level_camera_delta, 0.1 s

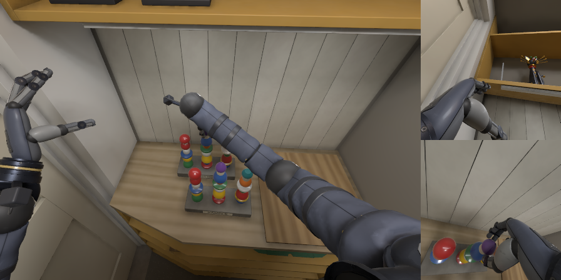R -16 520 532, 0 100 0, 46 0 89, 36, tips 13 21 124, 24 73 125, 6 72 125, -10 43 56, -22 42 51. L -293 233 327, 49 3 87, 48 82 -30, 96, tips 15 12 123, 21 -106 124, 4 -106 125, -13 -107 122, -28 -104 102. Camera 787, 0 73 68, 100 0 0

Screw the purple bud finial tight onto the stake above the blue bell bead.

R502500500500451499503t500499500i500500500m500502500r500499500l500500500 L501500500
